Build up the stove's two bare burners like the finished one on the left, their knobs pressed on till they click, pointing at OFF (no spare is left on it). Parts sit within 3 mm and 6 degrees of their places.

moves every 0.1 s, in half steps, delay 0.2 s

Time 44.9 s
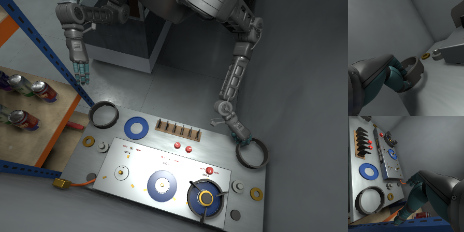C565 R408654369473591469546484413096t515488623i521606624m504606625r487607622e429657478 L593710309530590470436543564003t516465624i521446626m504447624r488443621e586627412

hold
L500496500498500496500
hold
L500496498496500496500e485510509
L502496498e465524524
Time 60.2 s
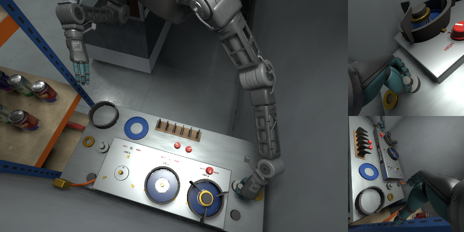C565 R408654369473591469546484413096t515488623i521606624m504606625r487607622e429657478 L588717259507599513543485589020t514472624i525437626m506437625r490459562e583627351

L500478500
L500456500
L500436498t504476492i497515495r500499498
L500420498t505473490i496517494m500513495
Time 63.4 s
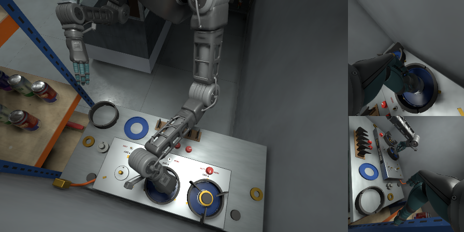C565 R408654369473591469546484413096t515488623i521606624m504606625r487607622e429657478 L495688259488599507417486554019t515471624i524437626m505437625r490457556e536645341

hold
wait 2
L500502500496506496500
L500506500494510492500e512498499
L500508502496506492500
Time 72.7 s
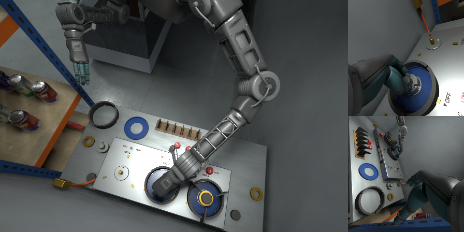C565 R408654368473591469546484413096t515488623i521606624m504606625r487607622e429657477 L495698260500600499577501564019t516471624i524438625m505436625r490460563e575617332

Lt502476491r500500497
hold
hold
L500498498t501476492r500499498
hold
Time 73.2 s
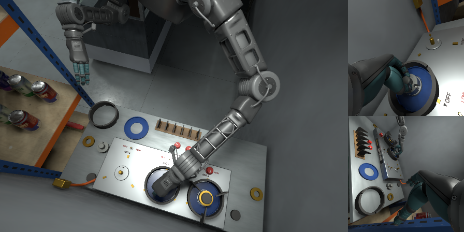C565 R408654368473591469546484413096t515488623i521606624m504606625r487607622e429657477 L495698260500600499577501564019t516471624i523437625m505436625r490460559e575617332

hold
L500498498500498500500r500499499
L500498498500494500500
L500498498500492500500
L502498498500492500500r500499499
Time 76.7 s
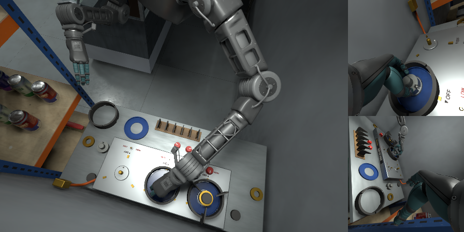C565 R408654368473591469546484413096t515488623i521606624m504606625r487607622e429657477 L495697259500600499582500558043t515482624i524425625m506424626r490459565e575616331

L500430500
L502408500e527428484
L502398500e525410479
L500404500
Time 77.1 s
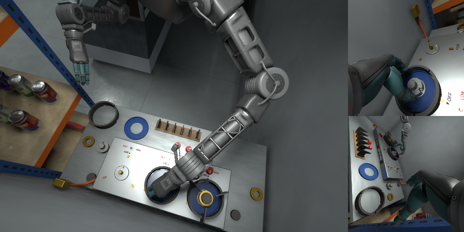C565 R408654368473591469546484413096t515488623i521606624m504606625r487607622e429657477 L495687259500600499582501558073t515497625i524409625m506409626r490459565e578609330

L498420502
L498444504502502500500
L498466502e506488502
L500484500e504494502
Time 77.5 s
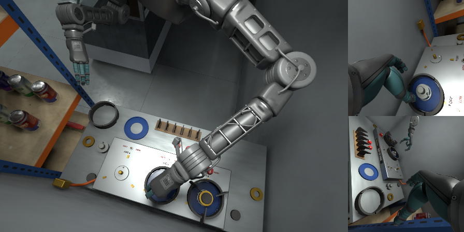C565 R408654368473591469546484413096t515488623i521606624m504606625r487607622e429657477 L495667259500600499582501558075t515498624i524409625m506409626r490459565e583591326

hold
hold
hold
hold
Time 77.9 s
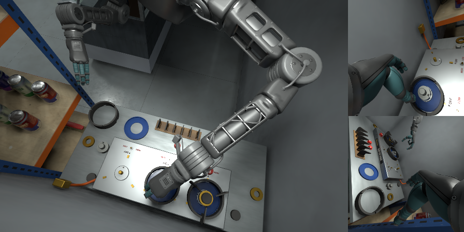C565 R408653368473591469546484413096t515488623i521606624m504606625r487607622e429657477 L495662259500600500582500557075t515498624i524409625m506408626r490459565e583589326

hold
R500510500e500508500 L500510500e500510500
R500524500e500524500 L500524500e500526500
R500540500e500538502 L500540500e500536500
R500550500e502542504 L500550500e498538498
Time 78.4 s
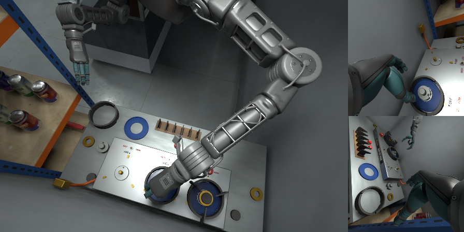C565 R408654368473591469546484413096t515488623i521606624m504606625r487607622e429657477 L495663259500600500582500557075t515498624i524409625m506408626r490459565e583590326

R500550500e502542504 L500550500e498536496
R500544500e500542502 L500544500e500538498
R500540500e500542500 L498540498e500542500
R500540500e500542500 L498538498e500542500
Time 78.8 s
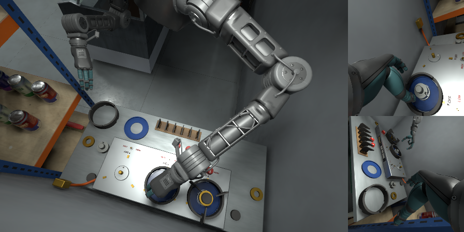C565 R408664368473591469546484413096t515488623i521606624m504606625r487607622e429666478 L495673260500600500582500557075t515498624i524409625m506408626r490459565e583598326

R500534500e498542496 L500534500e504546504
R500518500e496532494 L502520502e504538506
R500504500 L500506500
hold
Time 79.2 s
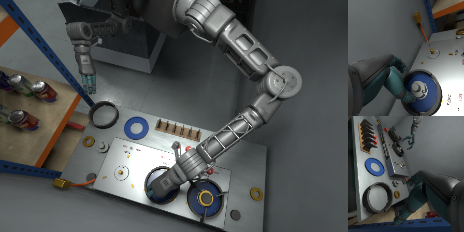C565 R408673368473591469546484413096t515488623i521606624m504606625r487607622e429675478 L495681259500600500582500557075t515498624i524409625m506408626r490459565e583607326

hold
hold
hold
Le504520508
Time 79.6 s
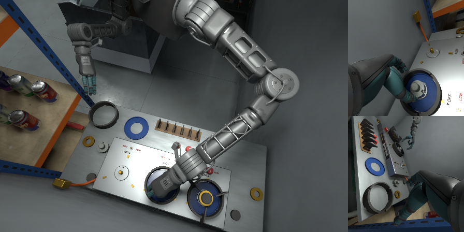C565 R408673368473591469546484413096t515488623i521606624m504606625r487607622e429677477 L495682259500600500582500557075t515498624i524409625m506408626r490459565e583609326

L502500500e505544516
Le503562522
Le497572524
Le490574525
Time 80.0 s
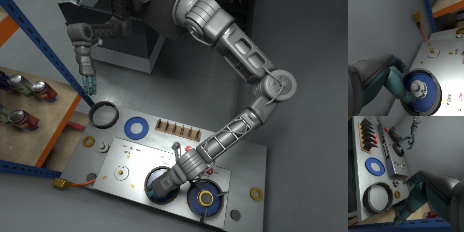C565 R408674368473591469546484413096t515488623i521606624m504606625r487607622e429677477 L495682259500600500582500557075t515498624i524409625m506408626r490459565e584613328

Le485572525
Le481570525
Le477570525
L502500498e471566524
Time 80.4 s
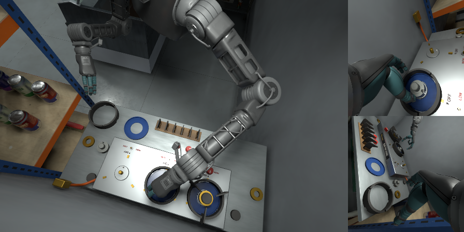C565 R408673368473591469546484413096t515488623i521606624m504606625r487607622e429677477 L495682259500600500582500557075t515498624i524409625m506408626r490459565e582629333

Le475548519
L500500500
hold
hold
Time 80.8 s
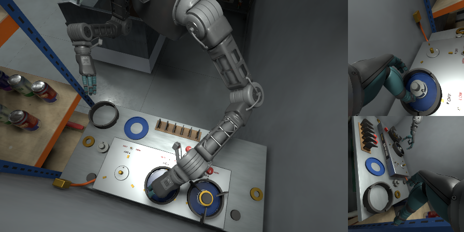C565 R408673368473591469546484413096t515488623i521606624m504606625r487607622e429677477 L495682259499600500582500557075t515498624i524409625m506408626r490459565e576642338

hold
hold
L500490500
L500478500
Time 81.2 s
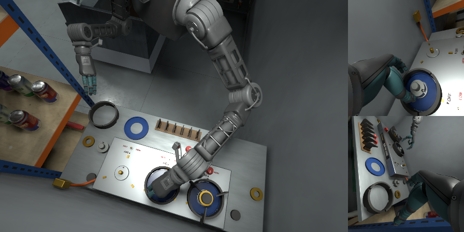C565 R408674368473591469546484413096t515488623i521606624m504606625r487607622e429677477 L495682259500600500582500557075t515498624i524409625m506408626r490459565e576643338

L500458500
L504444502500498500500
L516446507500496500500
L531458516500494500500
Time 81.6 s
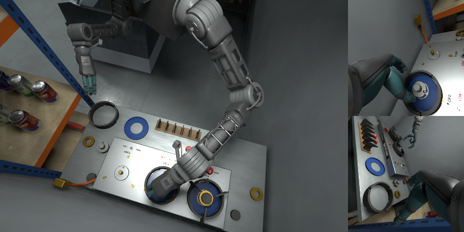C565 R408674368473591469546484413096t515488623i521606624m504606625r487607622e429677477 L495675259500600500582500557075t515498624i524409625m506408626r490459565e576641337

L555484527498488500500
L572508534498484498500
L586528541500482498500
L592536543500480498500
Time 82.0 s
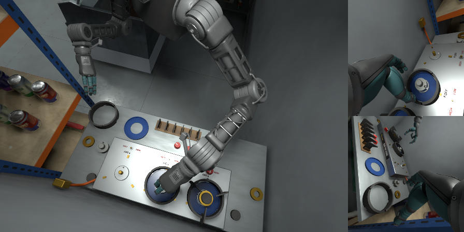C565 R408674368473591469546484413096t515488623i521606624m504606625r487607622e429677477 L504669263500600499578501563075t515498624i524409625m506408626r490459565e581641341

L594538544498478498500
L594538544498478498500
L596540544500480498500
L596540544500480496500
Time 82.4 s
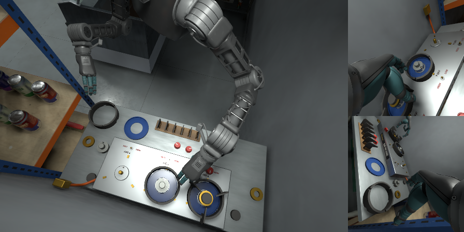C565 R408674368473591469546484413096t515488623i521606624m504606625r487607622e429677477 L524676273501600498567501574075t515498624i524409625m506408626r490459565e587648362

L594538544500480498500
L594538544500480498500
L592540539498478498500
L590540529498478496500
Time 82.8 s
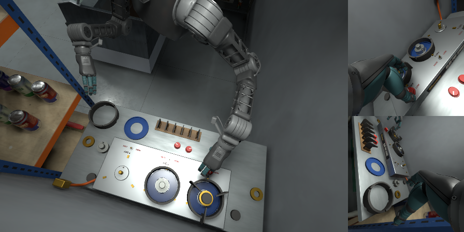C565 R408674368473591469546484413096t515488623i521606624m504606625r487607622e429677477 L545684283502600498555500584075t515498624i524409625m506408626r490459565e589651383

L588540509500478496500
L585540487500478498500
L582542463500476498500
L579544445500476498500
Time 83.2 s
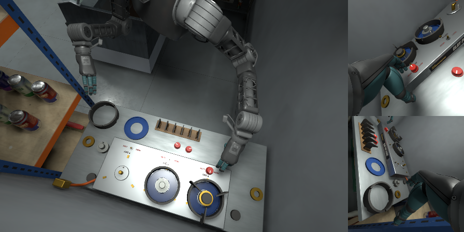C565 R408674368473591469546484413096t515488623i521606624m504606625r487607622e429677477 L565693287505600498540500592075t515498624i524409625m506408626r490459565e588651397

L576542434498476498500
L576544434498476496500
L576544434500476496500
L576544432500476496500
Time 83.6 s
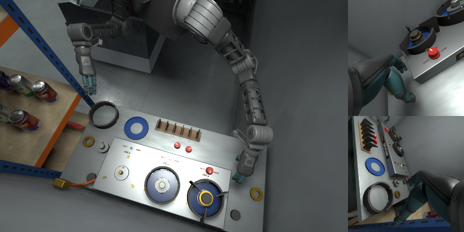C565 R408674368473591469546484413096t515488623i521606624m504606625r487607622e429677477 L582703275506600499523500597075t515498624i524409625m506408626r490459565e586653390

L576542430498474496500
L576542432498474498500
L568540440498478498500
L557532449498482496500
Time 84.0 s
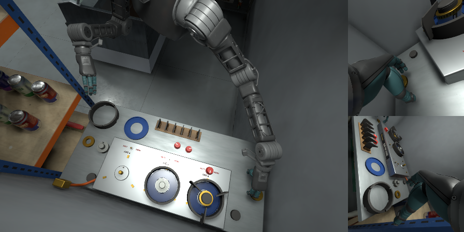C565 R408674368473591469546484413096t515488623i521606624m504606625r487607622e429677477 L599712261508600500505499600075t515498624i524409625m506408626r490459565e585655375

L540522462500488496500
L525514475500492498500
L511506489
hold
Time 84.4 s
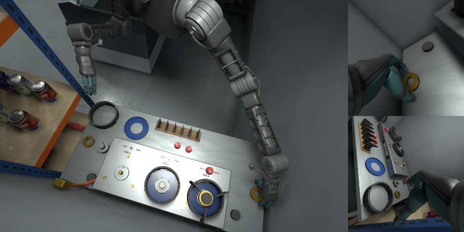C565 R408674368473591469546484413096t515488623i521606624m504606625r487607622e429677477 L610719252510600502493499600075t515498624i524409625m506408626r490459565e582653361

L500500500
hold
hold
L498502498
L496504498
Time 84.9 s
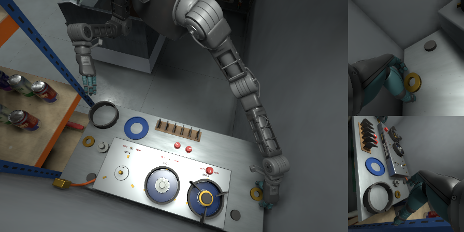C565 R408674368473591469546484413096t515488623i521606624m504606625r487607622e429677477 L611719251510599501492500600075t515498624i524409625m506408626r490459565e581652358

L496504498500500498500
L498504498
hold
hold
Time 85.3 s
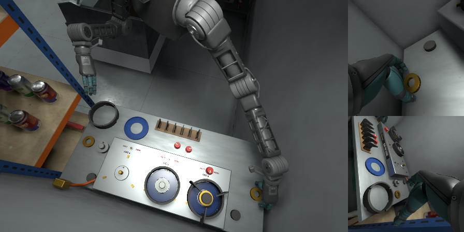C565 R408674368473591469546484413096t515488623i521606624m504606625r487607622e429677477 L611720250511599501492500600075t515498624i524409625m506408626r490459565e581652358

hold
L498504500t500495500i500505500m500505500
L498510500
L500516500i500505500
L500518500t500496500i500505500m500505500
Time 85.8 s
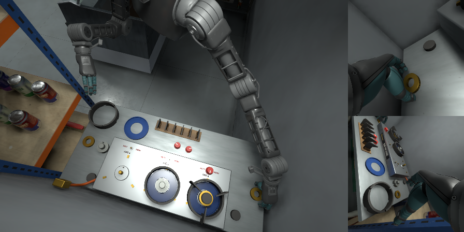C565 R408674368473591469546484413096t515488623i521606624m504606625r487607622e429677477 L611721250511599501492500600070t515496624i524411625m506411626r490459565e581653358

L500514498502500502500t500496500i500505500m500505500
L500510498t500496500i500505500m500505500
L500506500500500500500t500496500i500505500m500506499
L500504502t500501500i500505500m500506499
